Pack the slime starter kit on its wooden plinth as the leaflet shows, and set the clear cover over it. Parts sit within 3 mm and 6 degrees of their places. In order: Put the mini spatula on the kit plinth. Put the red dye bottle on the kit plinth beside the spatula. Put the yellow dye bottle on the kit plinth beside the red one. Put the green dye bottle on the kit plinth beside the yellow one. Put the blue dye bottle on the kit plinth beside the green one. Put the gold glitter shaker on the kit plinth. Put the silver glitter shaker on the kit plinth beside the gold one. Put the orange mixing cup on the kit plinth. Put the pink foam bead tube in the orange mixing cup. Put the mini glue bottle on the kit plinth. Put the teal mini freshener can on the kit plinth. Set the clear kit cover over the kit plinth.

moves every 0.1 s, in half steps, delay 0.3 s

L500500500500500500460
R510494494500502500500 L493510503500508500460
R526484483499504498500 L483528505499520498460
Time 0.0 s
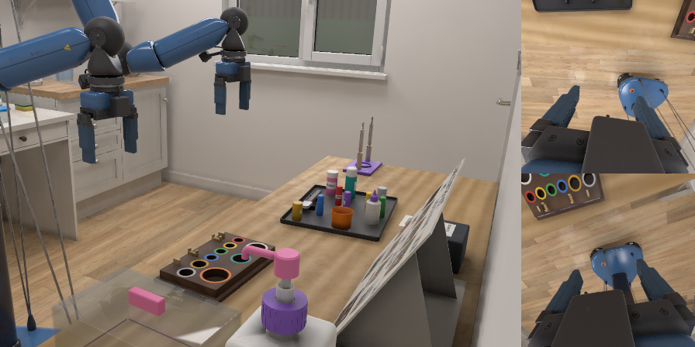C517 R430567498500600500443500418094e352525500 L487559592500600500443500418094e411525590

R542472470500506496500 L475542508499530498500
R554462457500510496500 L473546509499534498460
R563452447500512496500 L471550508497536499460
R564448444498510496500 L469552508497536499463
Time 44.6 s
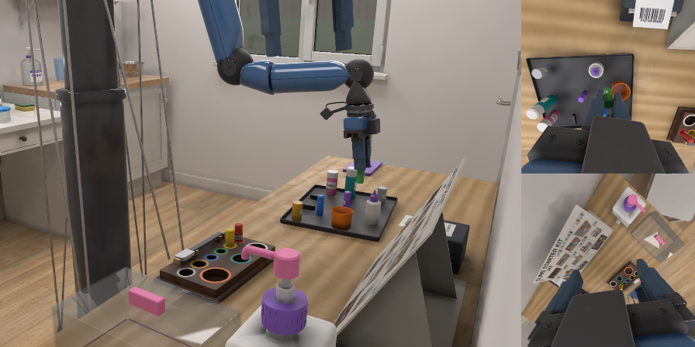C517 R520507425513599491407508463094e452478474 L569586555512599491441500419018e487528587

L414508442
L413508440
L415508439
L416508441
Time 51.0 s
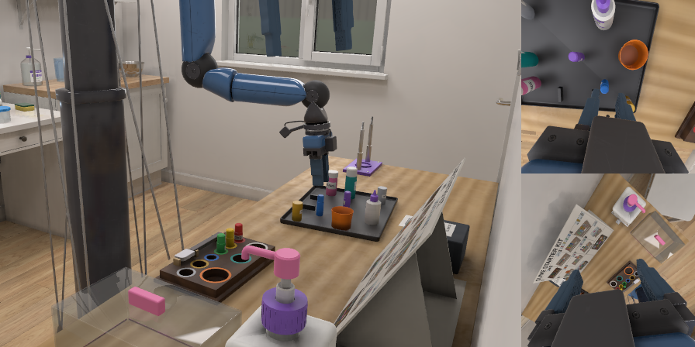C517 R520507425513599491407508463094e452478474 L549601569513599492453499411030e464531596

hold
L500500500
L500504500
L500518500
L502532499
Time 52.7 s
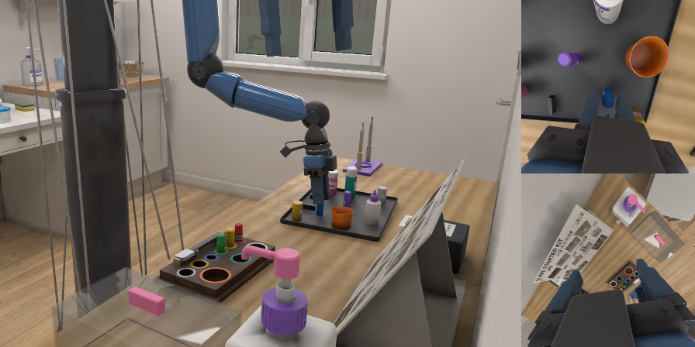C517 R520507425513599491407508463094e452478474 L549614570513599493454500411030e468531594

L497496499500500500493
L495480493500500500504
L491464484
L479458459
L466462432
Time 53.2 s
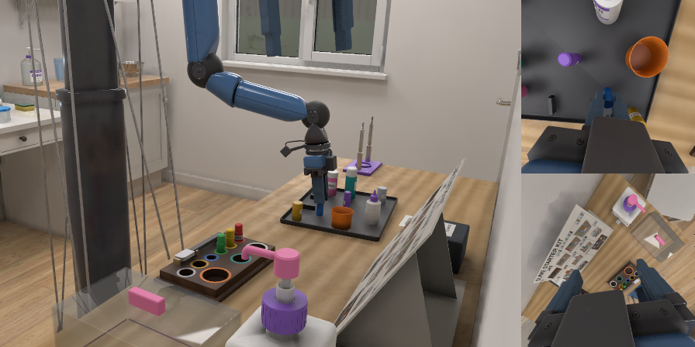C517 R520507425513599491407508463094e452478474 L549613569513599493454500411017e468531595

L460472417
L456480412
L451484412
L450484413
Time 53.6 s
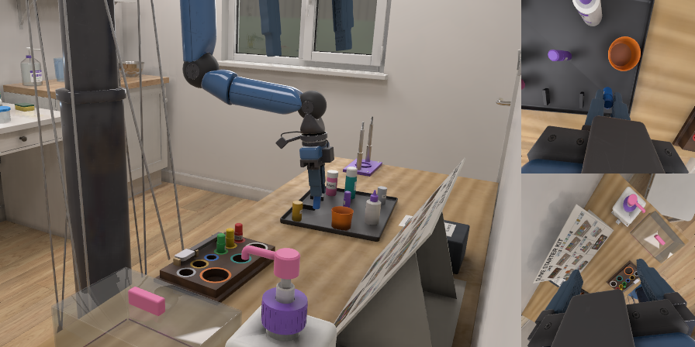C517 R520507425513599491407508463094e452478474 L545606561514599494454501411017e465531595

L446484414
L442484416
L439484419
L437484420
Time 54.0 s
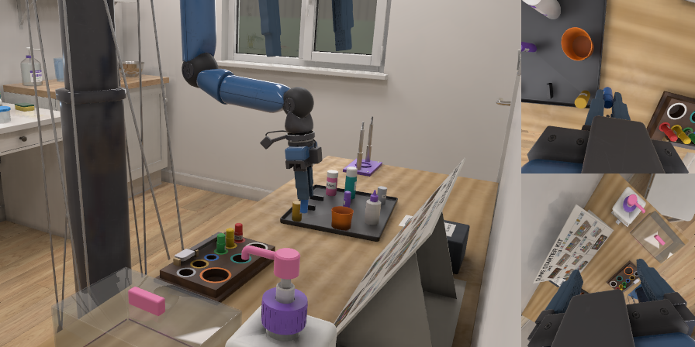C517 R520507425513599491407508463094e452478474 L534601541514599494454501411017e465531595

L432484424
L430484427
L427484430
L425484431
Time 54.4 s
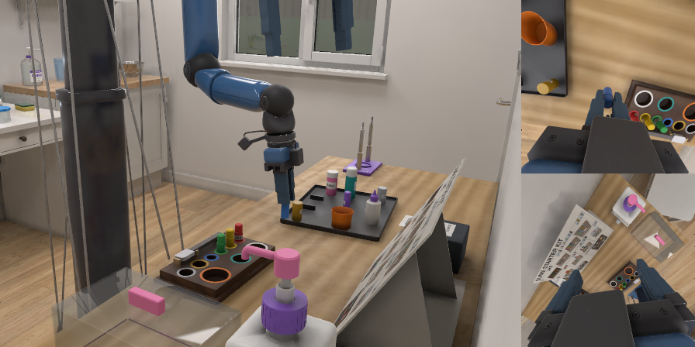C517 R520507425513599491407508463094e452478474 L521598523514599494454501411017e467531592

L422484435
L421488437
L420500442
L424516446
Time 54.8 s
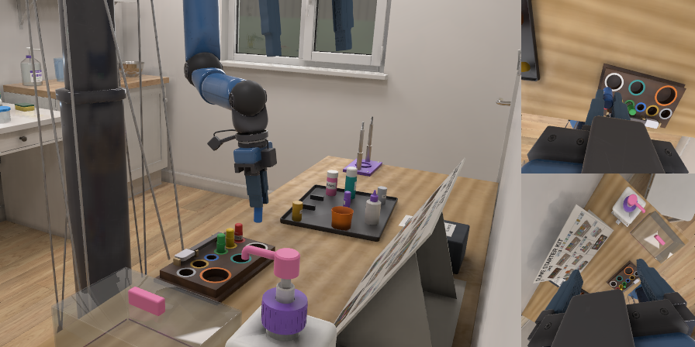C517 R520507425513599491407508463094e452478474 L504594508514599493454501411017e468531586

L443538460
L466552475
L485550489
L495540498
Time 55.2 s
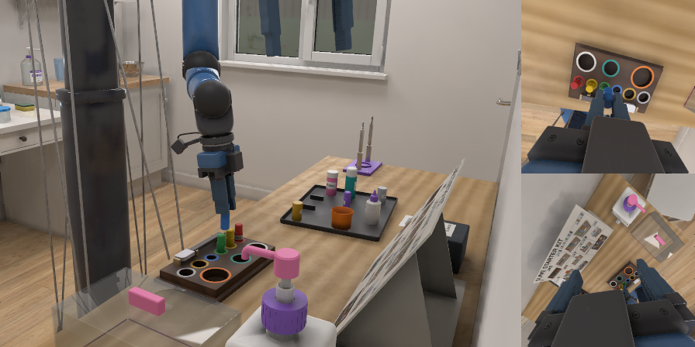C517 R520507425513599491407508463094e452478474 L487595495514599494454501411017e467530578

L500524500
L500512500
hold
hold
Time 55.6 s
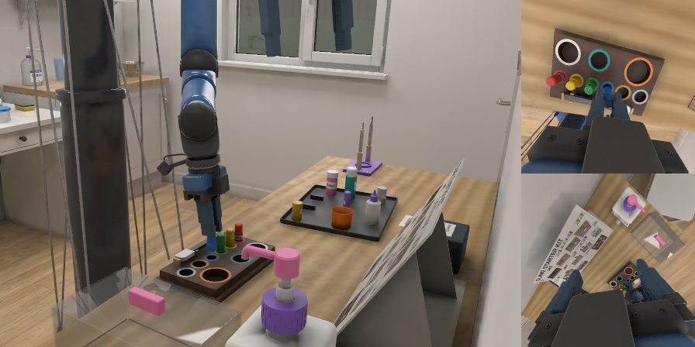C517 R520507425513599491407508463094e452478474 L482605492513599494454500411016e467529573

hold
hold
L501502502
L501506502
L501510502
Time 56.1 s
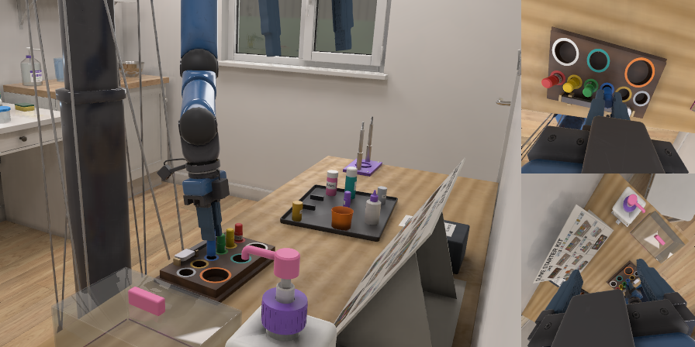C517 R520507425513599491407509463094e452478474 L482607492513599493454500411016e467529573

L502510499
L500516500
L498520501
L500518500
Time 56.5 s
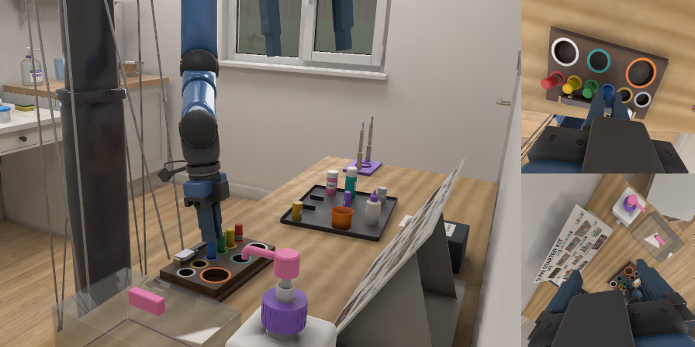C517 R520507425513599491407508463094e452478474 L482608492513599493454500411016e467528572

L500512500
hold
L500500500
hold
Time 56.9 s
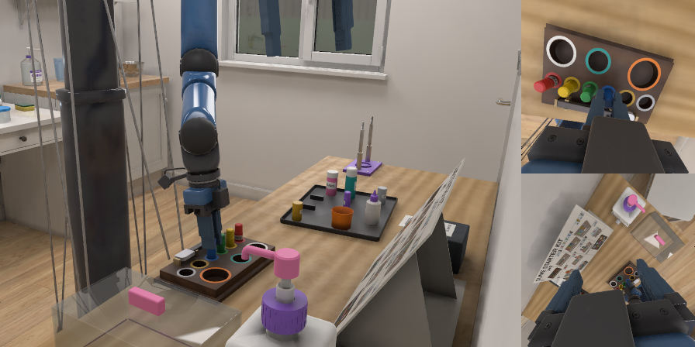C517 R520507425513599491407508463094e452478474 L482612492513599493454500411016e467528571

hold
L500500500500500500510
L500500500500500500507
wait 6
L500486500
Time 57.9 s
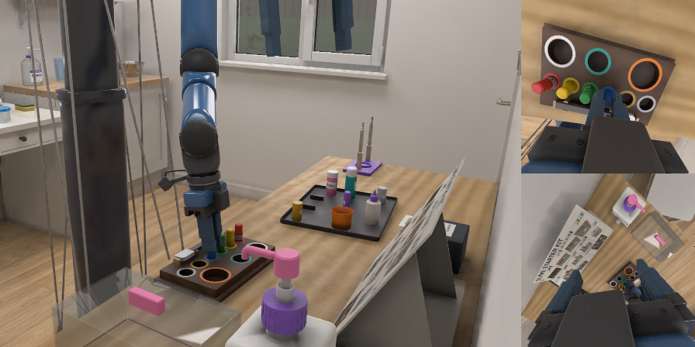C517 R520507425513599491407508463094e452478474 L482613492513599493454500411016e467528571

L502464504
L513450521
L531446546501500502500
L549456567502500504500
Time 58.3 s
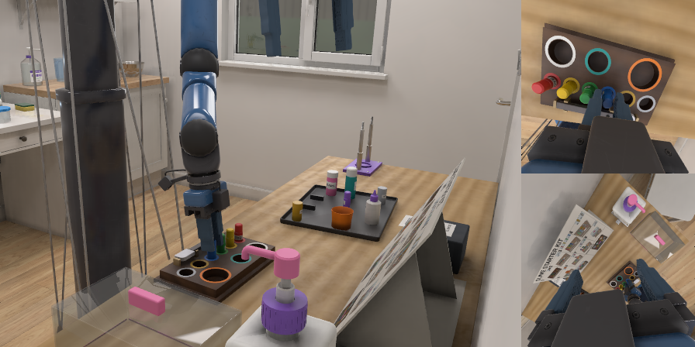C517 R520507425513599491407508463094e452478474 L482612492513599493454500411023e467528571

L559474582504500505500
L562488589504500505515
L562494589504500505500
L564496589503500503500
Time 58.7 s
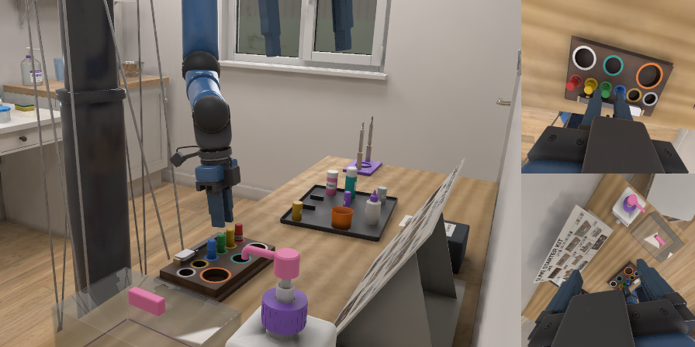C517 R520507425513599491407509463094e452478474 L489601500511599493454499411023e467530582

L564496589503500503500
L562496589504500505500
L562496589504500505500
L563498591503500503500
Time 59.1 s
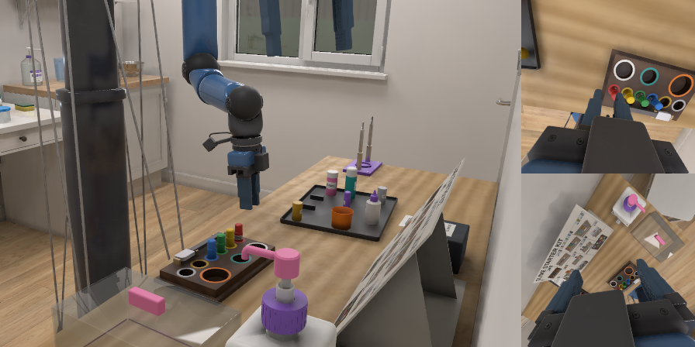C517 R520507425513599491407508463094e452478474 L503599520507600495454499411029e465531594

L565498590503500503500
L563500587503500503500
L559506582503500503500
L547518569505500502500
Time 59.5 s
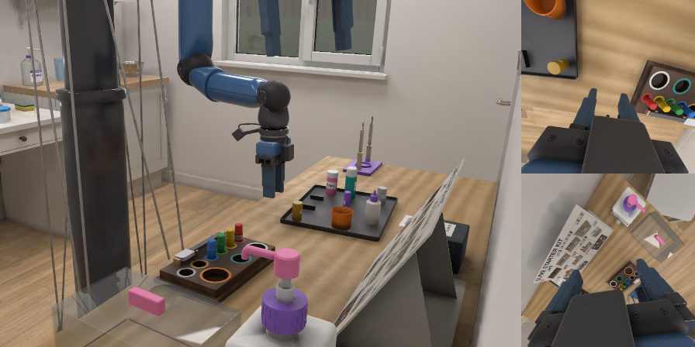C517 R520507425513599491407509463094e452478474 L517598539504600497454499411038e461531599

L534530551505500502500
L521534530
L509528511
L502520504
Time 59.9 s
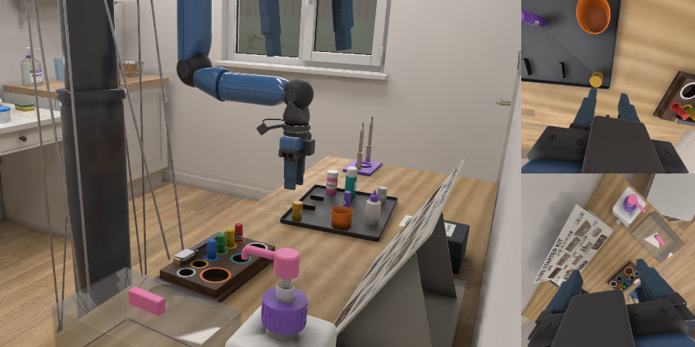C517 R520507425513599491407509463094e452478474 L530600556501600499454499411038e461531598

hold
hold
hold
hold
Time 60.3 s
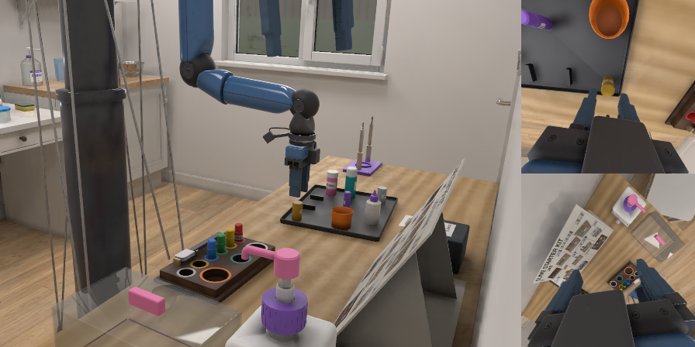C517 R520507425513599491407508463094e452478474 L533606560500600500454500411038e463531596

L500516500
L500534500
L500536500
L500532500
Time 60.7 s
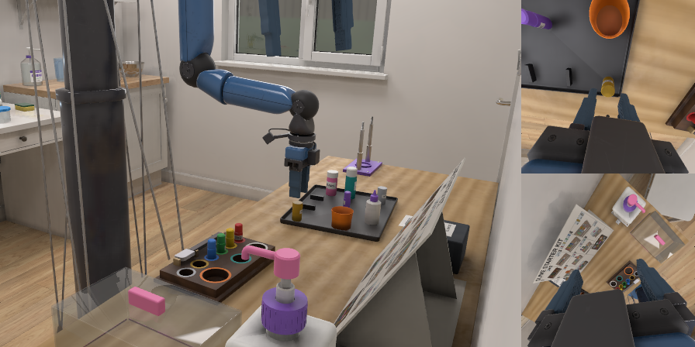C517 R520507425513599491407508463094e452478474 L533607560500600500454500411038e463531596

L500524500
L500516500
L500508500
hold
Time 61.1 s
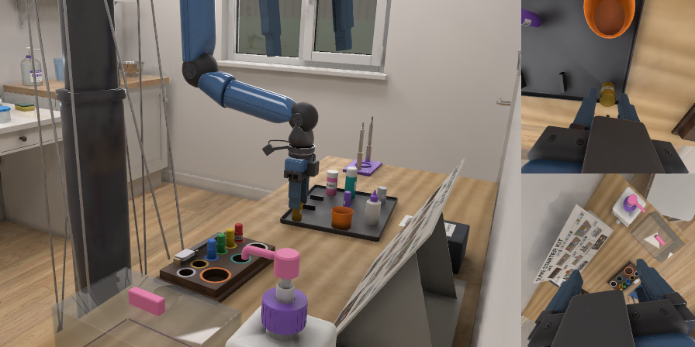C517 R520507425513599491407508463094e452478474 L533614560500600500454500411038e465531595

hold
L498500501500500500482
hold
hold
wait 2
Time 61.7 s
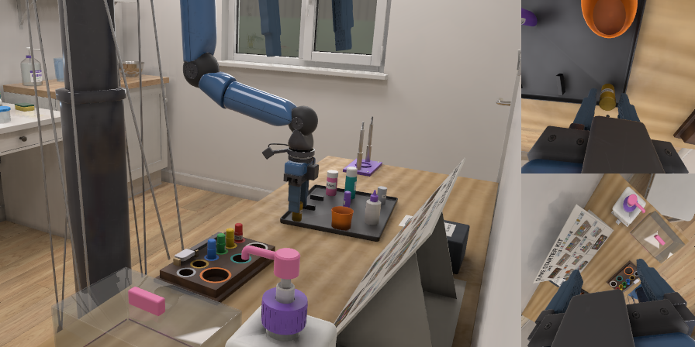C517 R520507425513599491407508463094e452478474 L533616560500600500454500411038e465531595

hold
L500496500
L500476500500500500493
L496456495500500500504
L481442475
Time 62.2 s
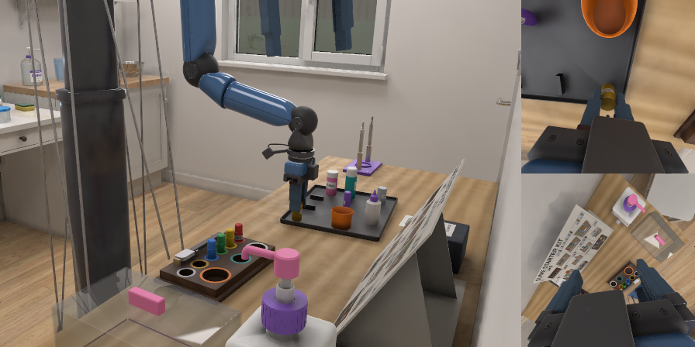C517 R520507425513599491407508463094e452478474 L533616560500600500454500411026e465531595

L465436451
L449452432
L442472420
L439484414
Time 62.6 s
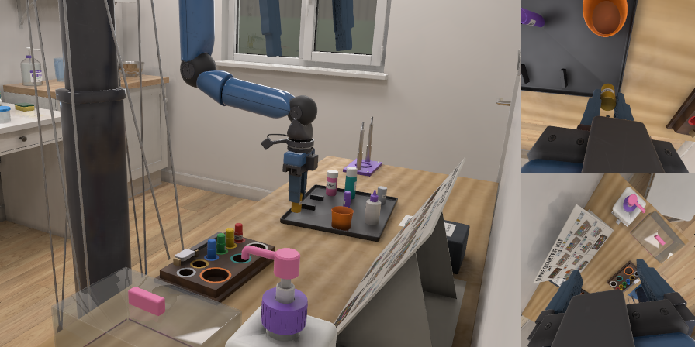C517 R520507425513599491407508463094e452478474 L531607558500600500454500411026e463531597

L437488413
L437488413
L437488413
L437490413
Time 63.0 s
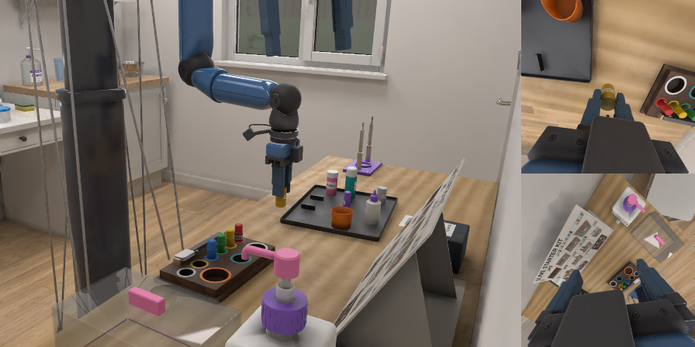C517 R520507425513599491407508463094e452478474 L519600541501600501454501411026e463531597

L437490413
L437488413
L437488413
L437488413
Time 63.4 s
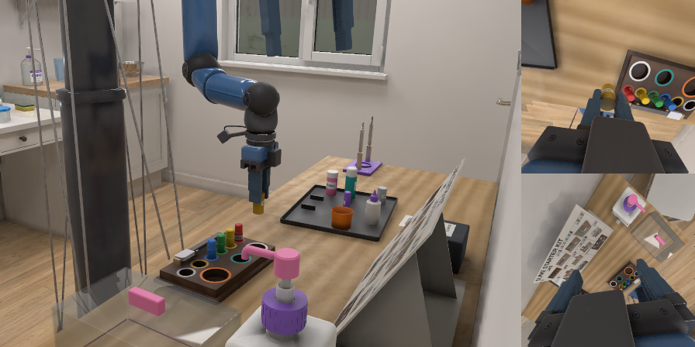C517 R520507425513599491407508463094e452478474 L504597522501600501454501411026e466531592

L437490413
L437502413
L441516418
L456536438
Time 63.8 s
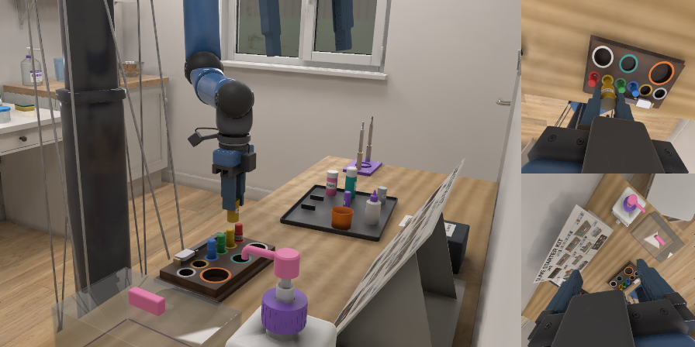C517 R520507425513599491407508463094e452478474 L489594501501600501454501411026e469529576

L471554460
L486554482
L498542494
L500528500
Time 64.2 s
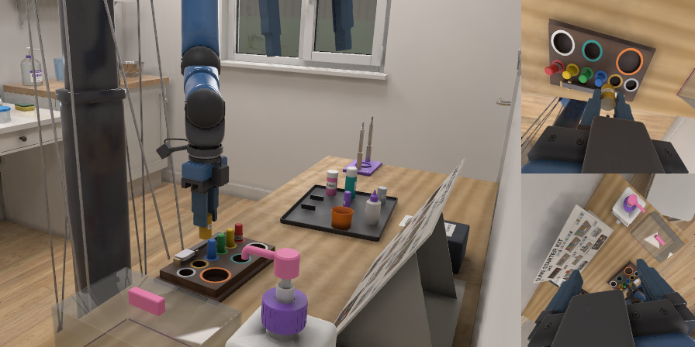C517 R520507425513599491407509463094e452478474 L477600486500600501454501411026e468525562

L500514500
hold
hold
hold
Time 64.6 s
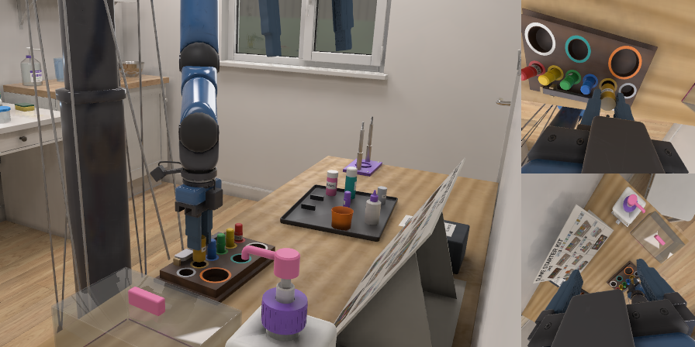C517 R520507425513599491407508463094e452478474 L476609484500600500454500411026e468524559

hold
L501502502
L501506502
L500510500
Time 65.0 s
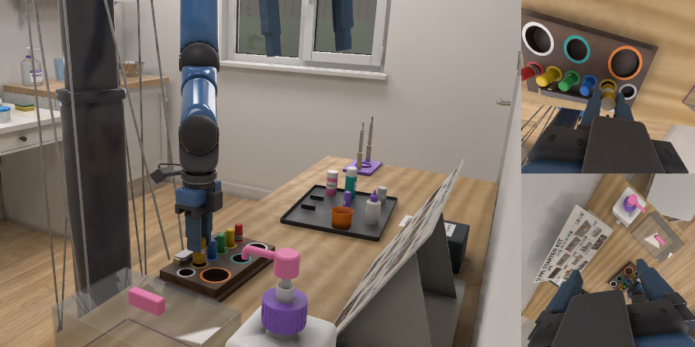C517 R520507425513599491407509463094e452478474 L476609484500600500454500411026e468524559

L502512499
L500516500
L500518500
L500516500
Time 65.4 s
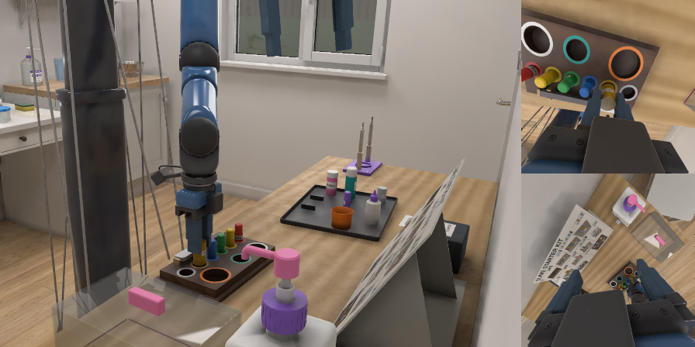C517 R520507425513599491407508463094e452478474 L476610484500600500454500411026e468524559

L500512500
hold
hold
L499502503500500500510
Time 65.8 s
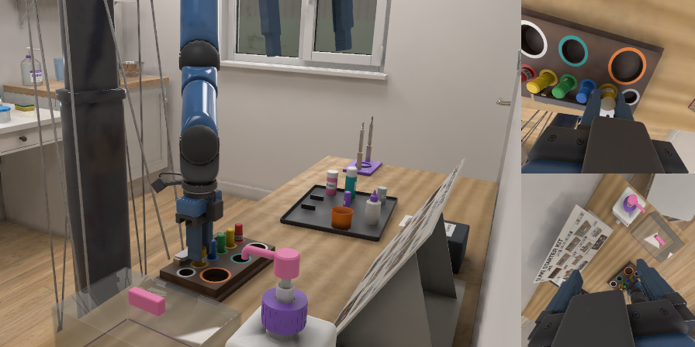C517 R520507425513599491407508463094e452478474 L476615484500600500454500411026e469522556

L500502500500500500506
hold
hold
L500498500
hold
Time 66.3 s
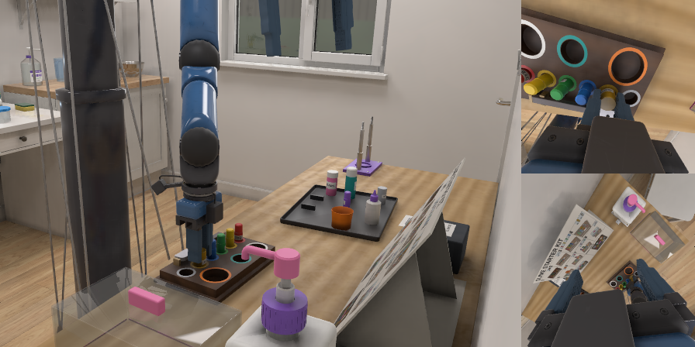C517 R520507425513599491407508463094e452478474 L476615484500600500454500411035e469522556

L499496503
L501476502
L504454505
L520436518499500498500
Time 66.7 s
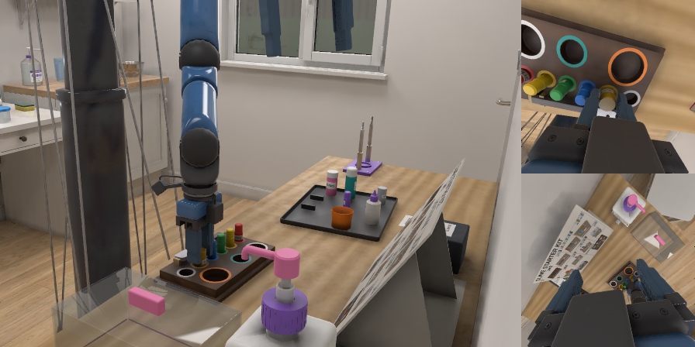C517 R520507425513599491407508463094e452478474 L476615484500600500454500411032e469522556

L539432538
L557448557498498496500
L572470570498498494500
L579488574498500494500
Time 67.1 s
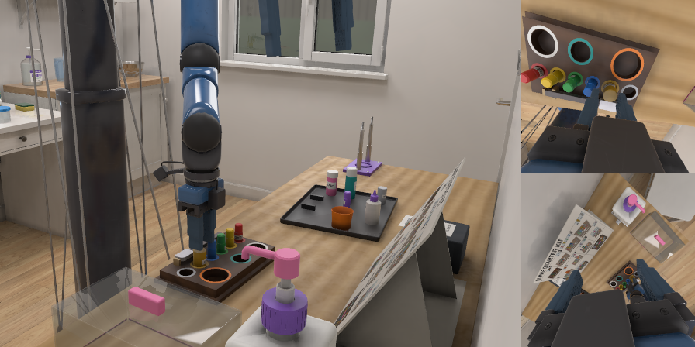C517 R520507425513599491407509463094e452478474 L478606486501600500454500411032e468525562

L580496575498500494500
L580498575498500494500
L580496575500500494507
L580496575500500494500
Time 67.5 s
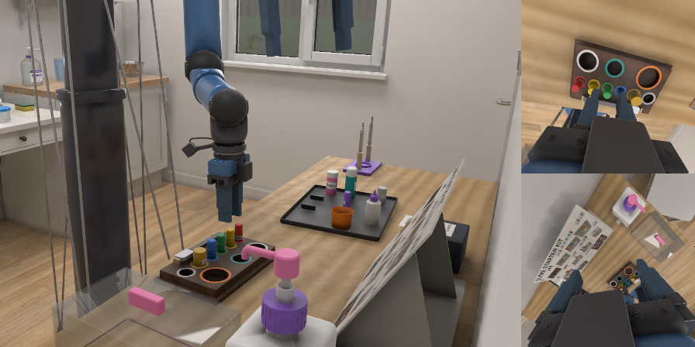C517 R520507425513599491407509463094e452478474 L493598500503600498454499411032e469530577

L580498575498500494500
L580498575498500494500
L580496575500500494500
L580496575500500494500
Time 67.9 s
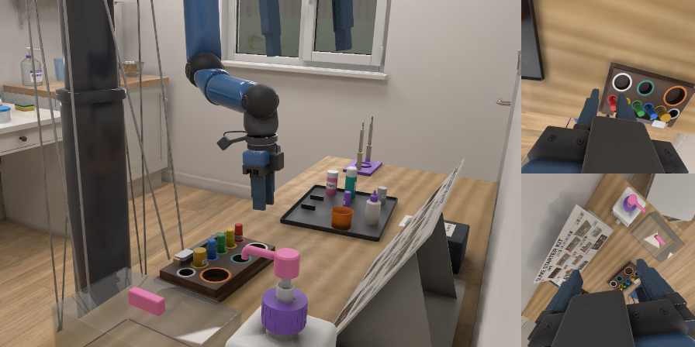C517 R520507425513599491407509463094e452478474 L511597516507600496454499411032e468531588

L580498575498500494500
L580498575498500494500
L580496575499500492500
L580496575499500492500
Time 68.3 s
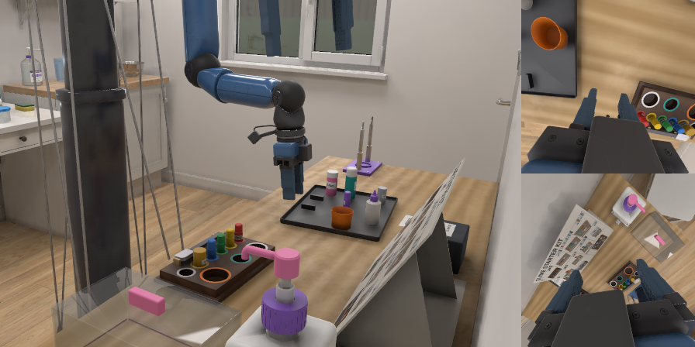C517 R520507425513599491407509463094e452478474 L531597535511599494454499411039e467531593

L580498575500500494500
L582496575500500494500
L582496575498500494500
L582496575498498494500
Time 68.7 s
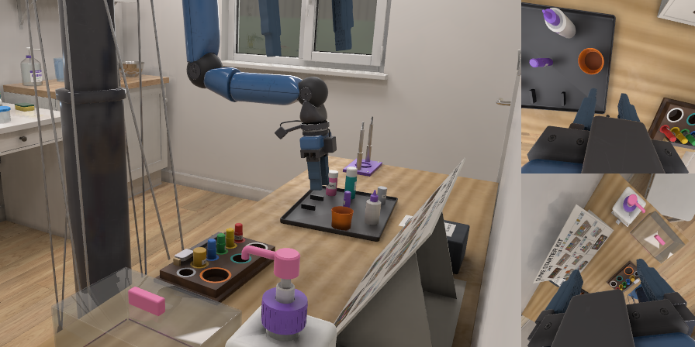C517 R520507425513599491407509463094e452478474 L547596549515599491454499411039e469531593

L580496575500498494500
L580496575500500494500
L580496575498500494500
L580496575498500494500
